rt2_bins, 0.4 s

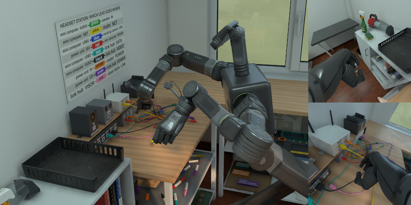R 543 -256 126, 38 -9 -92, -24 -97 0, 7, tips 17 31 106, 18 63 108, 6 43 74, -10 40 66, -21 39 60. L 401 336 268, 35 -22 -91, -53 -85 0, 7, tips 17 -31 107, 18 -62 108, 6 -43 74, -10 -40 66, -22 -39 60. Base. Camera 331 1512 907, 6 -92 -38, -100 -5 -6

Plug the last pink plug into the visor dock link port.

0 122 170 86 130 134 149 238 128 128 128 128 128 128 128 128 128 128 128 128 128 128 128 128 128 128 128 128 128 238 128 128 128 128 128 128 128 128 128 128 128 128 128 128 128 128 128 128
